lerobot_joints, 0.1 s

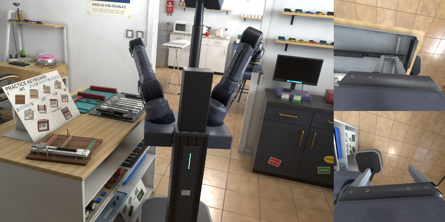R joints 32 -9 2 104 -18 75 -27, 286 -427 1108, 0 0 -100, 0 -100 0, 110. L joints 5 50 3 76 -24 56 -5, 572 229 886, 0 -4 -100, -28 -96 4, 27. Torso joints 537. Base. Camera -1444 238 1544, 93 -8 -35, -6 -100 8
{"right_j1.pos": 31.9, "right_j2.pos": -8.9, "right_j3.pos": 1.9, "right_j4.pos": 104.0, "right_j5.pos": -17.5, "right_j6.pos": 75.3, "right_j7.pos": -27.0, "right_grip.pos": 100, "left_j1.pos": 4.5, "left_j2.pos": 50.1, "left_j3.pos": 2.7, "left_j4.pos": 76.1, "left_j5.pos": -24.5, "left_j6.pos": 55.5, "left_j7.pos": -4.8, "left_grip.pos": 25, "t1.pos": 536.7, "forward.pos": 0.0, "left.pos": 0.0, "turn_left.pos": 0.0}

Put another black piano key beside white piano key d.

{"right_j1.pos": 31.9, "right_j2.pos": -8.9, "right_j3.pos": 1.9, "right_j4.pos": 104.0, "right_j5.pos": -17.5, "right_j6.pos": 75.3, "right_j7.pos": -27.0, "right_grip.pos": 100, "left_j1.pos": 4.2, "left_j2.pos": 48.7, "left_j3.pos": 2.9, "left_j4.pos": 75.9, "left_j5.pos": -24.1, "left_j6.pos": 57.2, "left_j7.pos": -5.0, "left_grip.pos": 0, "t1.pos": 536.8, "forward.pos": -0.2, "left.pos": 0.0, "turn_left.pos": 0.0}
